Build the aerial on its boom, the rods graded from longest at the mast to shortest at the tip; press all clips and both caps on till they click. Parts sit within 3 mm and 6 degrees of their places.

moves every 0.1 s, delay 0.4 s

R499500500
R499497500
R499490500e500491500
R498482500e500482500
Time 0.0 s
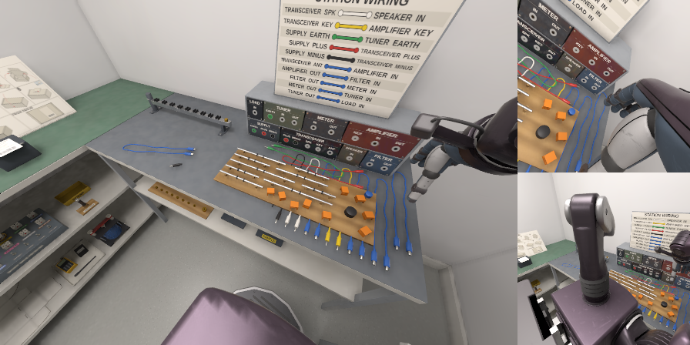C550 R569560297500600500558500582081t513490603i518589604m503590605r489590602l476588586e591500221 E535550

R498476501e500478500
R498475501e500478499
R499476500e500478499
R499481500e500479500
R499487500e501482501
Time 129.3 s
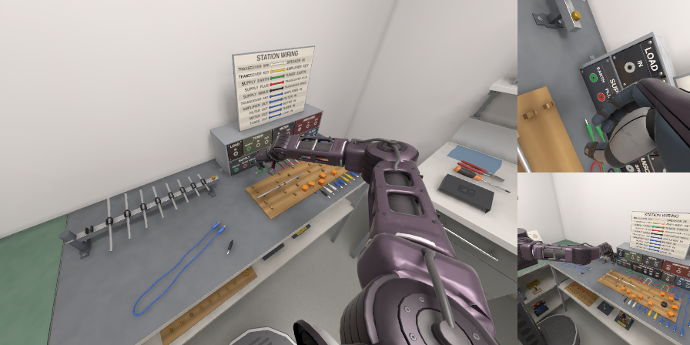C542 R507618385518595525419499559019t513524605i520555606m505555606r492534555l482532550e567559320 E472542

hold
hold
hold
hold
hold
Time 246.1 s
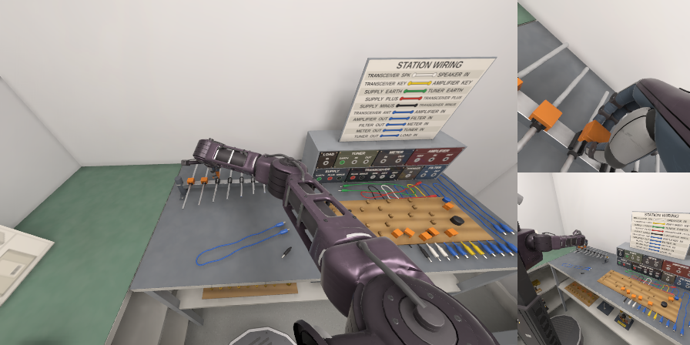C542 R455622382500600500495500600018t513524605i519554605m505554605r492536547l482535543e517574325 E472542

R499501499
R500502499
R500504498
R500505498
R499505499
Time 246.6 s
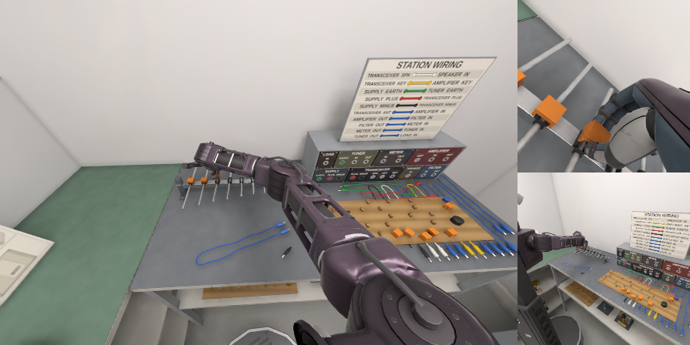C542 R455624382500600500495500600018t513524605i519554605m505554605r492536547l482535543e516576324 E472542

R499505499
R500505498
R500504498
hold
hold
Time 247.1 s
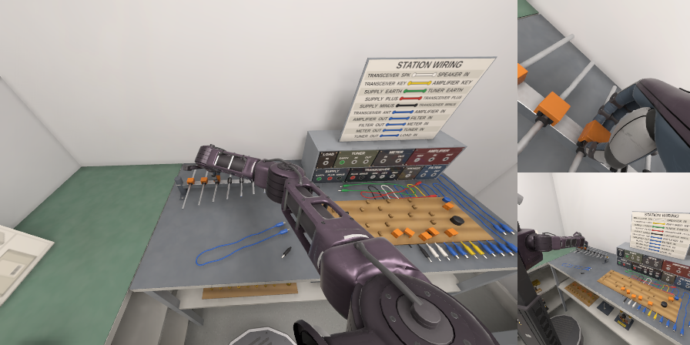C542 R455627382500600500495500600018t513524604i519554605m505554605r492536547l482535543e516577324 E472542

Rt501507498i500497499m500497499
Rt500502500i500499500m500499500
Rt500499500i500501500m500501500
Rt500497500i500503500m500503500
Rt500497500i500503500m500504500
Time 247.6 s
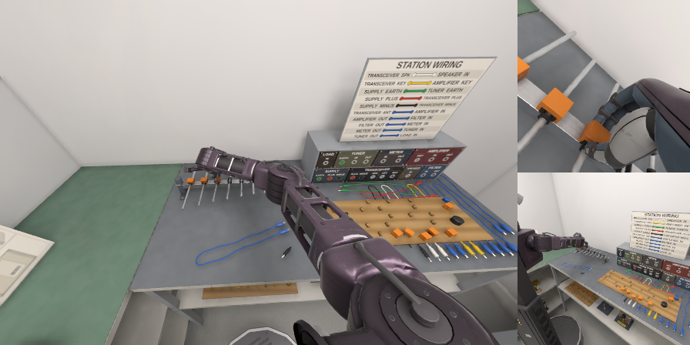C542 R455629382500600500495500600018t513524604i519554605m505554605r492536547l482535543e516578324 E472542

hold
Ri499500500
hold
R500498499
R500493499
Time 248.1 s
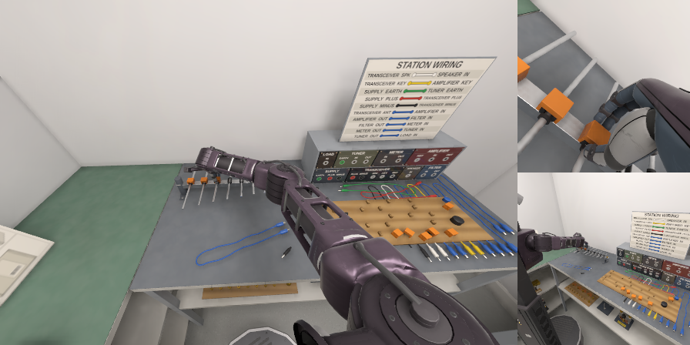C542 R455629382500600500495500600025t513521605i520558605m506558605r492536547l482535543e516578324 E472542

R499488499t500499500i501501500r500500501l500500501
R499489499r500499503l500499503
R500494498r500497504l501498503
Rr500499505l500499504
Ri500501500
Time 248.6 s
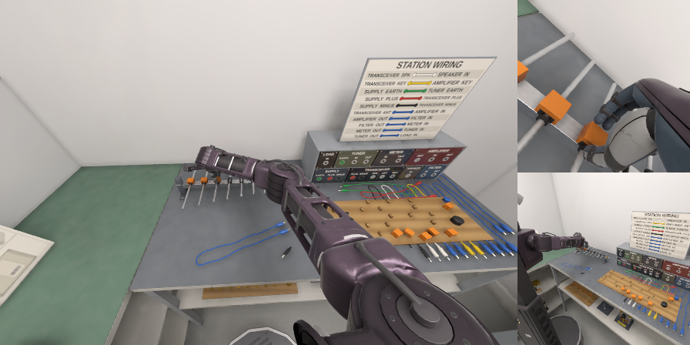C542 R455627382500600500495500600026t512520605i519557605m506559605r492536547l482535543e516577324 E472542

Rt500506500i500496500m500495500r500500504l500500504
hold
Rt500506500m500494500
Rt500505500i500496500m500494500
Rt500505500i500496501m500494500
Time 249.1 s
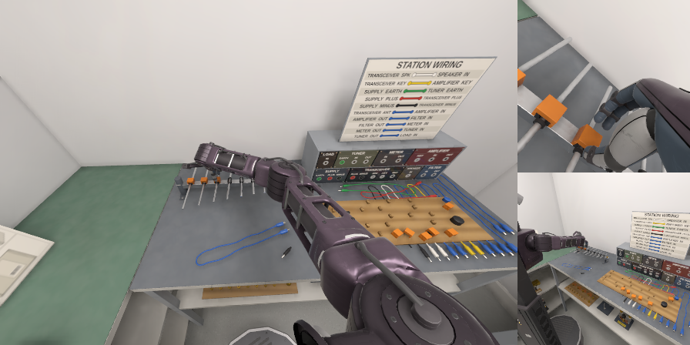C542 R455625382500600500495500600027t512519605i520559605m506559605r492534553l482533548e516576324 E472542

Rt500505500i500496501m500494500
Rt500505500i500495500m500494500
Rt500505500i500493500m500494500
Rt500506500i500493500
Rt500503499i500495499m500498499
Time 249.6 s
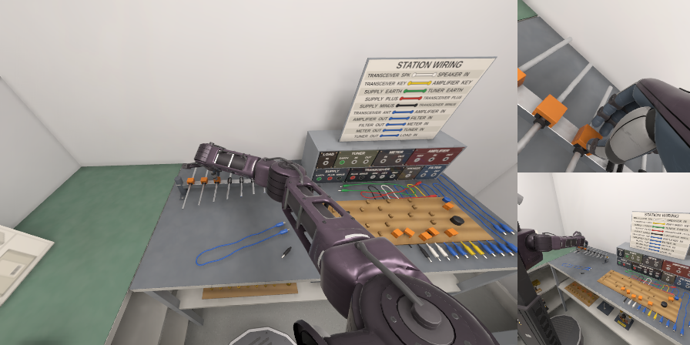C542 R455625382500600500495500600010t513528605i520552606m506549606r492534555l482533550e516576324 E472542

Rt501507498i499495498m499496498r500500499l500500499
R500502499t501510497i499495498m499495498r500500498l500500498
R500505499t500507498i500497499m500497499r500500497l501500498
R499506499t500505498i500498499l501500498
R499507498t500506498i499497499m500497499r500500498l500500498
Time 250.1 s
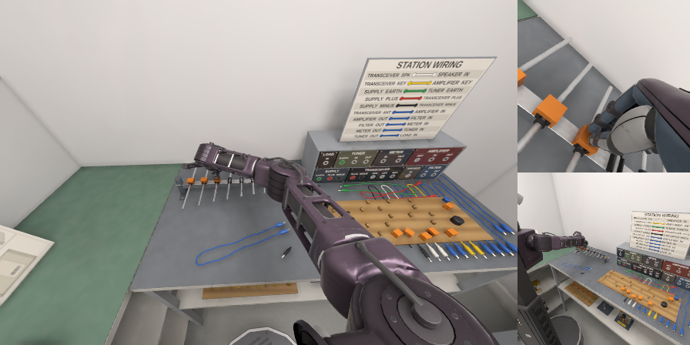C542 R455625382500600500495500600000t513534605i520543606m506543605r492534555l482533550e516576324 E472542

R500509499t501509497i499496499m499496498r500500498l500500498
R500512499r500500498l500500498
R500514499r500500498
R500516499t501508497r500501498l501501498
R501517499
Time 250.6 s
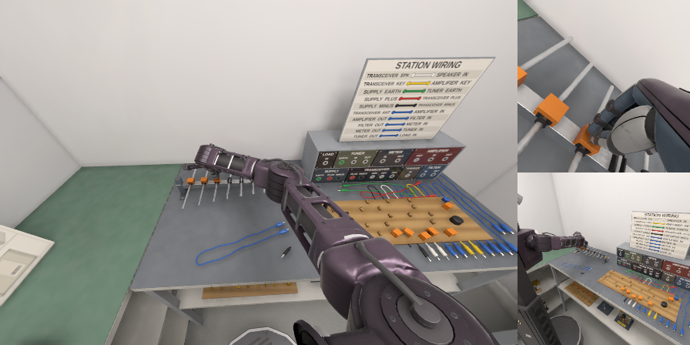C542 R455626382499600501495499600000t513537604i520542605m505541605r492534552l482533547e515577324 E472542

hold
hold
R500504499r499501499l499501499
R501492499499499498500
R506480496499494499500e517488507
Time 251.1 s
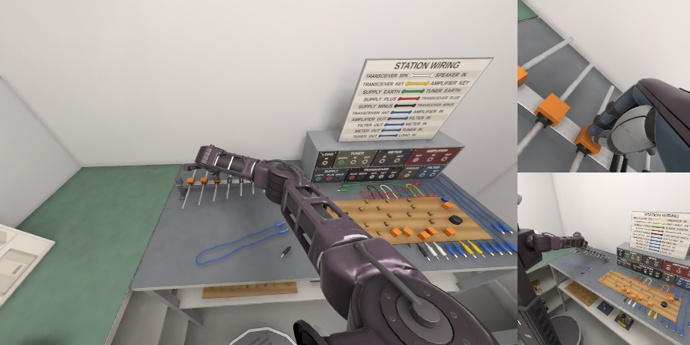C542 R455626383499600502495498600000t513537604i520542605m505541605r492534549l483534544e515577325 E472542

R513472490500487500500t501507497
R520480485500481500500t500501499i500502499m500502499r500500501l500499501
R524491482500477500500t500489500i500510500m501512500r501498503l501498503
R523498483500477500500t500482500i500517500m501518500r500500504l501498505
R519500485500479500500t500482501i500516500m501516501r500499503
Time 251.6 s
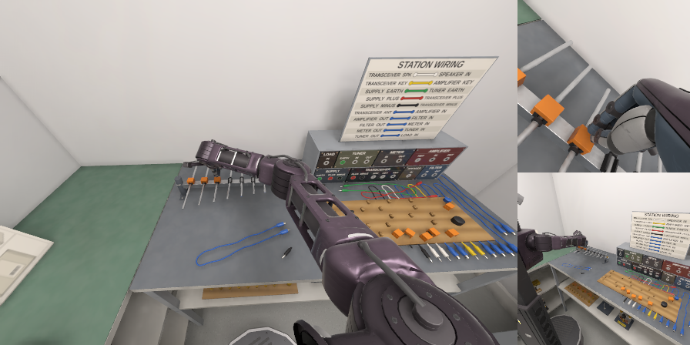C542 R457621380500600500489500599000t513537604i520542606m505541605r491535548l481535544e519575325 E472542

R516500487499482500500i499510500r500500502l500500503
R513500488499485500500r500500502
R510499490500488500500r500500502
R507499493500491500500
R504499496r500500502l501500501
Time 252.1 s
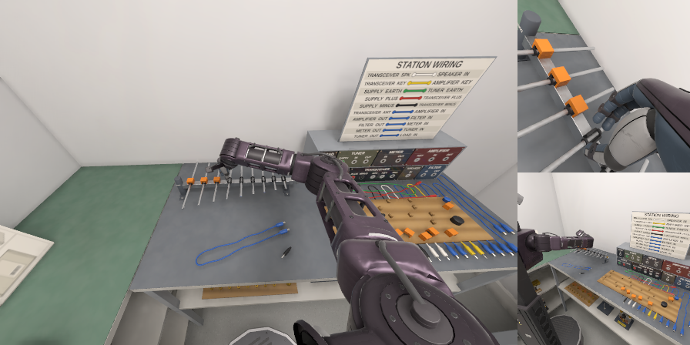C542 R468617373500600501452499588026t513520604i520559605m506559605r492534552l482533548e541574326 E472542

hold
hold
hold
B499498499
B498494497
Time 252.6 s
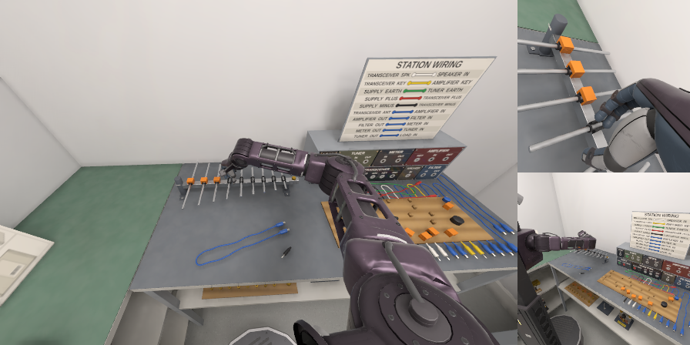C542 R472617370500600500438500579032t513517605i520561605m506561605r492534555l482533550e549573325 E472542

B496488494
B493482490
B491476487
B488470484
B486464481
B485460478
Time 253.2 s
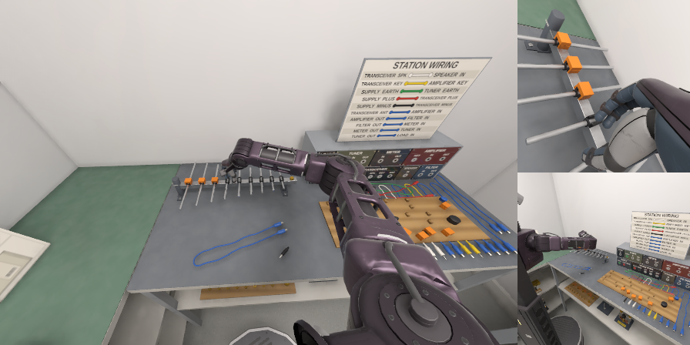C542 R473617370500600500439500579032t513517605i520561605m506561605r492534556l482533550e550573325 E472542

B483455475
B481451474
B479448472
B478445470
B477442469
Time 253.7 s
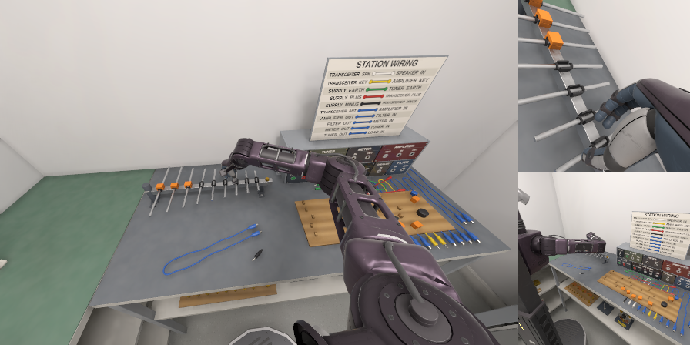C542 R473617370500600500439500579032t513517605i520561605m506561605r492534556l482533550e550573325 E472542

B476440468
B475439467
B476440467
B476439467
B477441468
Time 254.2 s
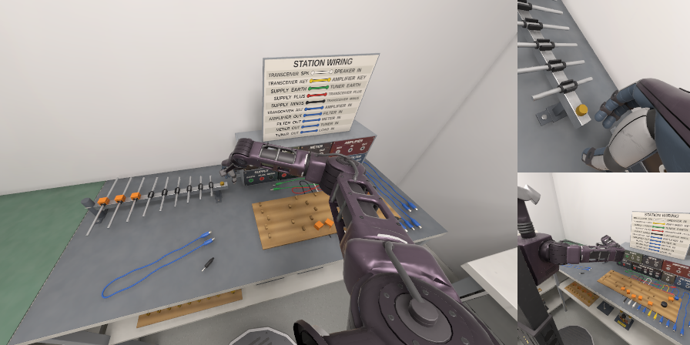C542 R473617370500600500439500579032t513517605i520561605m506561605r492534556l482533550e550573325 E472542

B477442468
B477444469
B478447471
B480450473
B482453475
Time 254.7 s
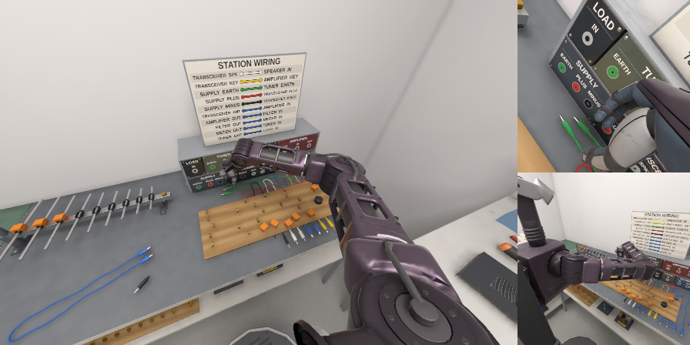C542 R472617369500600500439500579032t513517605i520561605m506561605r492534556l482533550e549573325 E472542

R499500499 B484457477
B486463480
B487467482
B490473485
B492479489
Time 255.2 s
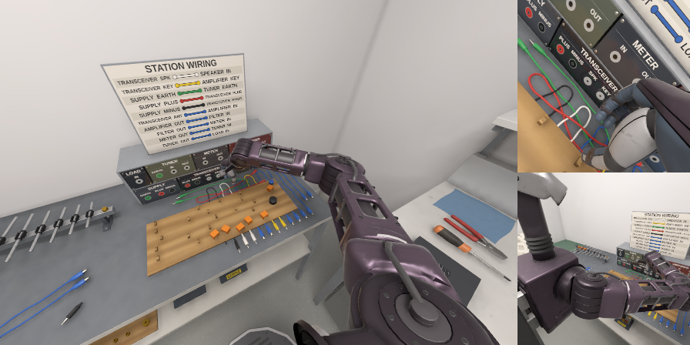C542 R472617370500600500439500579032t513517605i520561605m506561605r492534556l482533550e549573325 E472542

B494485492
B497492495
hold
hold
hold
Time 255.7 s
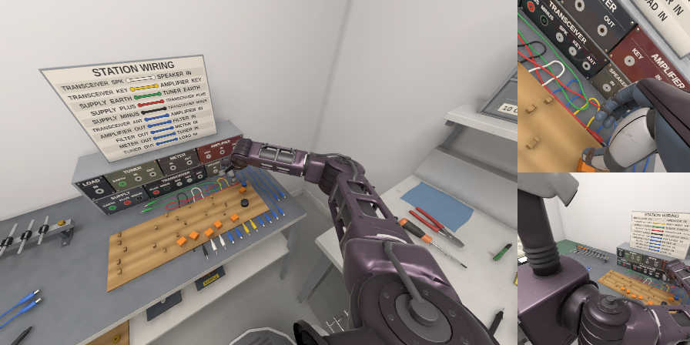C542 R472617369500600500439500579032t513517605i520561605m506561605r492534556l482533550e548573325 E472542

hold
hold
hold
hold
R502501507500495500500
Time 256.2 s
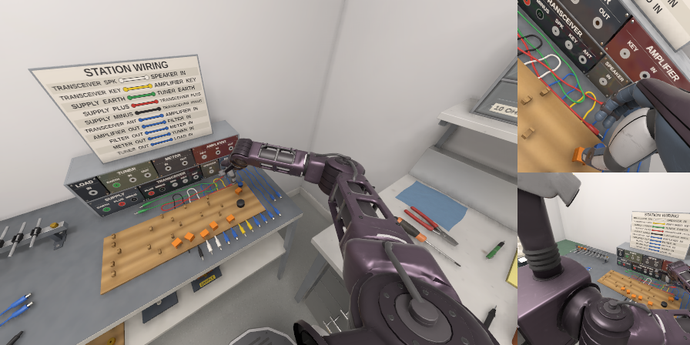C542 R472617369500600500439500579032t513517605i520561605m506561605r492534556l482533550e549573325 E472542

R506504515500489500500
R509513519501486500500
R509522519501486500500
R506528515500490500500
R504528509500494500500
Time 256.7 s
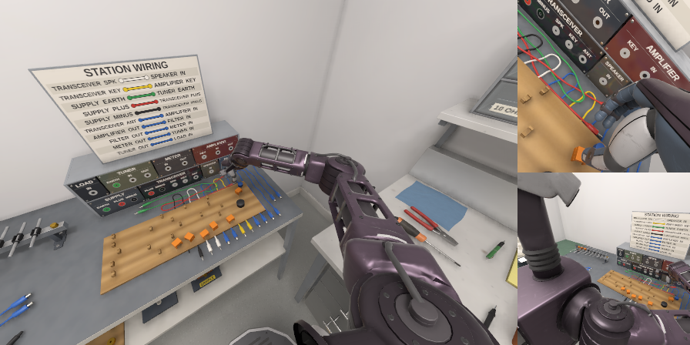C542 R473618371500600500436500577032t513517605i520561605m506561605r492534556l482533550e549573325 E472542

R502526503
R501521500501499500500
R500512498
hold
hold
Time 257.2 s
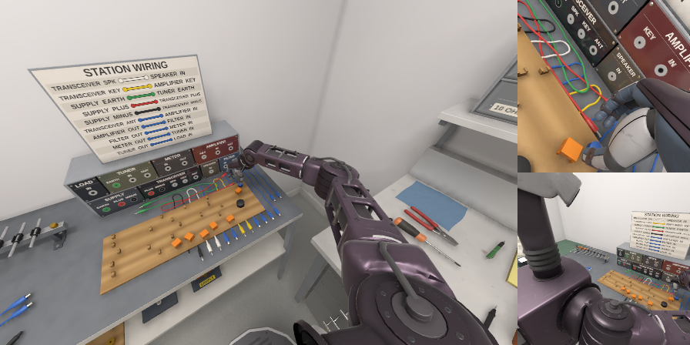C542 R477630380500600500422500563032t513517605i520561605m506561605r492534556l482533550e547577324 E472542

hold
R500506499
R500512498
R500514498
R500513499
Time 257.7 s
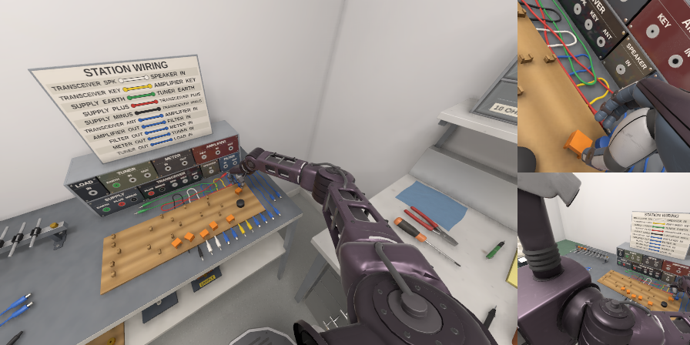C542 R477635380500600500421499562032t513517605i520561605m506561605r492534556l482533550e546580323 E472542

R499511499
R499509499t500506500i500495500m500494500
R499505499
R500503498t500506500i500495500m500494500
Rt500505500i500495500m500494500
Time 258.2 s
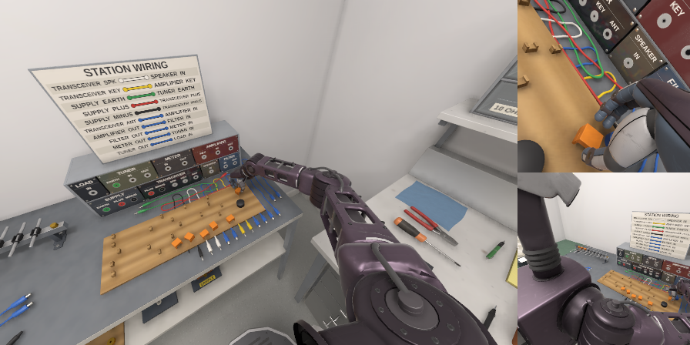C542 R477642380500600500421500562032t513517605i520561605m506561605r492534556l482533550e544583323 E472542

R500500499500500499500t500502500i500495500m500499500
R500500499t500502499i500499499m499498499
Rt500507498i500498499m499496498r500500499l500500499
Rt501511497i500496499m499495498r500500497l500500498
Rm500495498
